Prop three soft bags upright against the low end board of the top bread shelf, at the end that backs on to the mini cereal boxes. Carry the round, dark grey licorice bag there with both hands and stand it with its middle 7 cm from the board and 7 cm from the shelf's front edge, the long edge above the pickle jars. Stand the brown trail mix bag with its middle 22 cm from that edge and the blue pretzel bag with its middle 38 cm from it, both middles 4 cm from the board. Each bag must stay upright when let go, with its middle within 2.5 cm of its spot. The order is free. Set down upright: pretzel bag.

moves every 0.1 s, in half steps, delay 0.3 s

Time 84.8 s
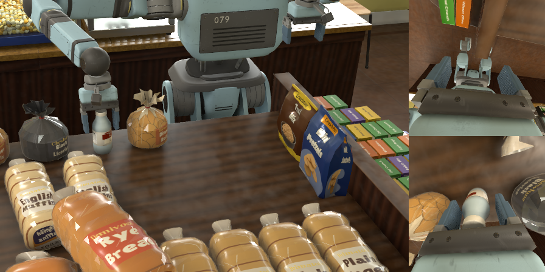C531 R443722617509596474405500469069e385670713 L583683692500600500405500470094e667646745

hold
R500500500500500500497
hold
R500500500500500500497
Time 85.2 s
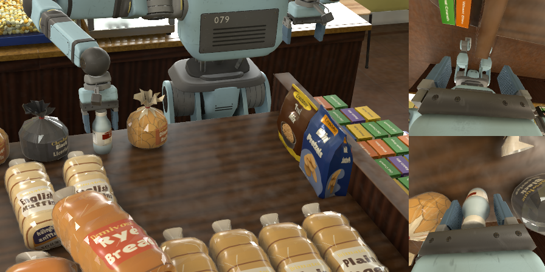C531 R443722617509596474405500469063e385670713 L583683692500600500405500470094e667646745

hold
R500500500500500500497
hold
R500500500500500500497
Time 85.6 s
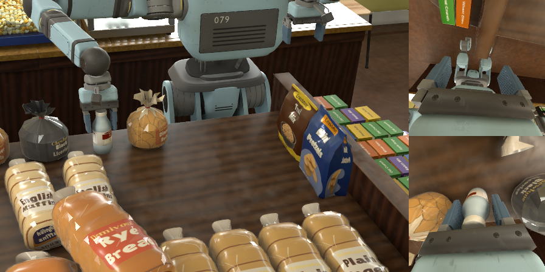C531 R443722617509596474405500469057e385670713 L583683692500600500405500470094e667646745

hold
R500500500500500500497
hold
hold
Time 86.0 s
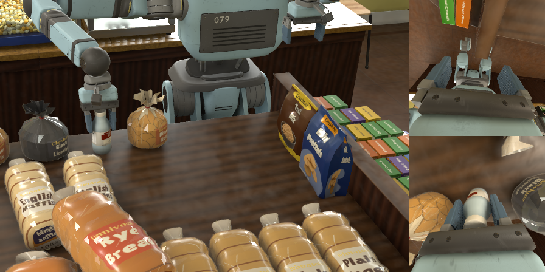C531 R443722617509596474405500469050e385670713 L583683692500600500405500470094e667646745

R500500500500500500497
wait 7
R500490500
R500480500
R500474500
R500476502
R500484502
hold
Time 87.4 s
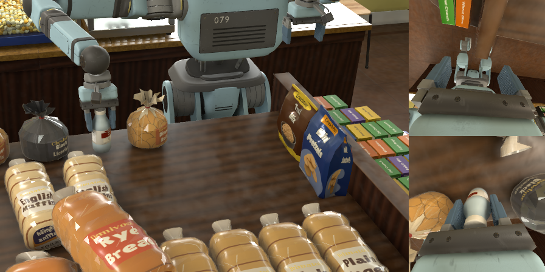C531 R443720617509596474405500469050e385670713 L583683692500600500405500470094e667646745

R500498500
hold
R502498498
R511498485
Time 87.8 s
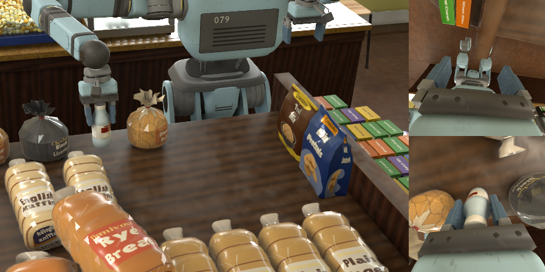C531 R443717617509596474405500469050e385670713 L583683692500600500405500470094e667646745

R524498467e529482470
R540498445e547476452
R549498429e563478438
R554498422e572482434
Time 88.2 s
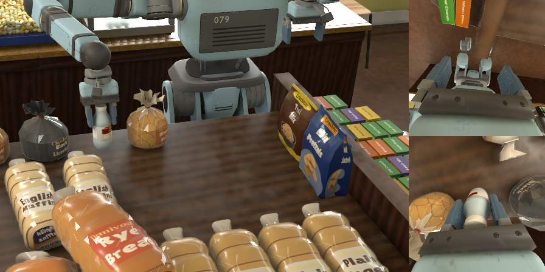C531 R444717614509596474405500469050e386669712 L583682692500600500405500470094e667646745

R556498421e579486435
R556498421e583490438
R557498419
R557498419
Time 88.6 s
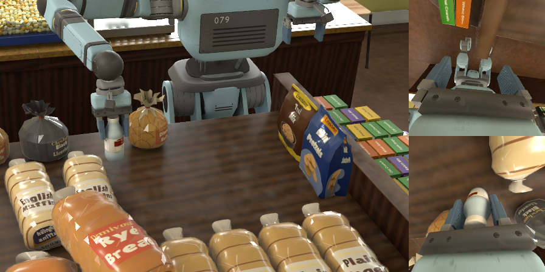C531 R455717599509596475405500469050e400664699 L583683692500600500405500470094e667646745

R557498419
R555498419
R552500424
R543508440
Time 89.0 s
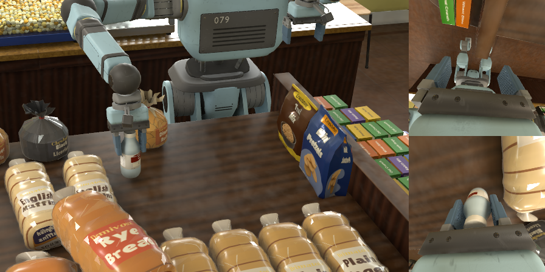C531 R467717581508596475405500469050e420664685 L583683692500600500405500470094e667646745

R530518457
R516520476
R504518491
R498510500
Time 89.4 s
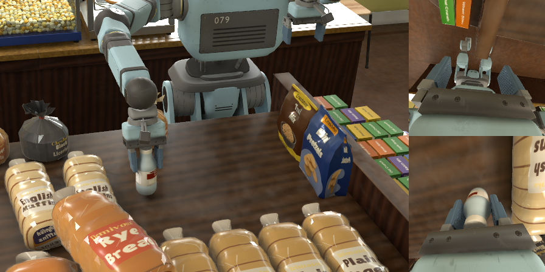C531 R478719566509596475405500469050e444670674 L583683692500600500405500470094e667646745

R498502502
hold
hold
R500500500500500500535
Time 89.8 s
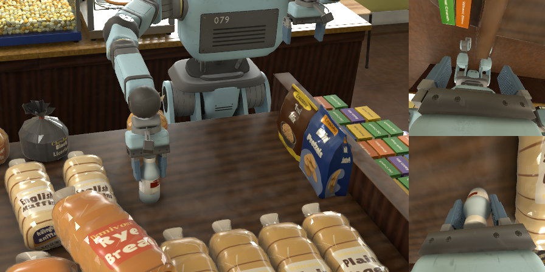C531 R479722564509596474405500469050e451674672 L583683692500600500405500470094e667646745

hold
hold
hold
hold
